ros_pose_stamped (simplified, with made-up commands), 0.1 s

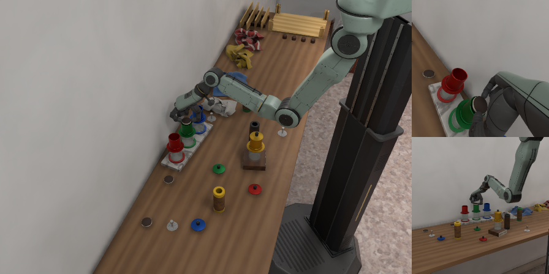R 525 -401 1000, 1 -1 -100, 93 -38 1, 22, tips 22 28 129, 23 85 130, 8 53 78, -13 51 69. Base. Camera 902 842 2180, -25 -67 -70, -93 38 -3
pose: {position: {x: 0.5245, y: -0.4012, z: 1.0003}, orientation: {x: 0.830, y: 0.558, z: 0.003, w: 0.006}}
gripper: {position: 0.0224}
thumb: {thumb_x: 0.0224, thumb_y: 0.0275, thumb_z: 0.1287}
index: {index_x: 0.0227, index_y: 0.0847, index_z: 0.1299}
middle: {middle_x: 0.0081, middle_y: 0.0533, middle_z: 0.0779}
ring: {ring_x: -0.0133, ring_y: 0.0506, ring_z: 0.0691}
base: {forward: 0.0000, left: 0.0000, turn_left: 0.000}

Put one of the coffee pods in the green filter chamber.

pose: {position: {x: 0.5246, y: -0.4013, z: 1.0007}, orientation: {x: 0.827, y: 0.562, z: 0.003, w: 0.006}}
gripper: {position: 0.0247}
thumb: {thumb_x: 0.0224, thumb_y: 0.0250, thumb_z: 0.1287}
index: {index_x: 0.0227, index_y: 0.0868, index_z: 0.1299}
middle: {middle_x: 0.0081, middle_y: 0.0528, middle_z: 0.0785}
ring: {ring_x: -0.0132, ring_y: 0.0502, ring_z: 0.0695}
base: {forward: 0.0003, left: 0.0000, turn_left: 0.000}
